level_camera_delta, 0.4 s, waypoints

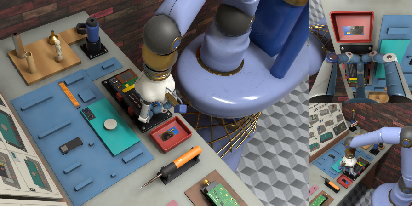R 58 665 479, 1 100 -1, -99 1 -11, 4, tips 0 -9 133, 10 6 133, -8 5 133. Camera 707, 8 79 61, 100 -10 0

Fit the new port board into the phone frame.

R508510513500499501496t500504498i497497498m502499498
